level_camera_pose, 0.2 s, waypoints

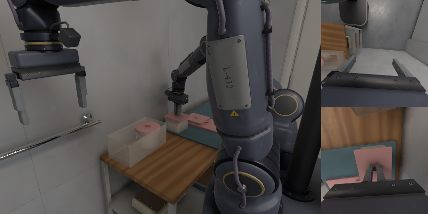R 100 426 1075, -1 100 4, -76 -3 65, 11. L -220 147 394, 0 100 0, -63 0 -78, 110. Base. Camera 534, 0 34 94, 100 0 0
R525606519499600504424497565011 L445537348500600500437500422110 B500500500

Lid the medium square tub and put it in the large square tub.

R525610519500600500424500566000 L445537349500600500437500422110 B500501500
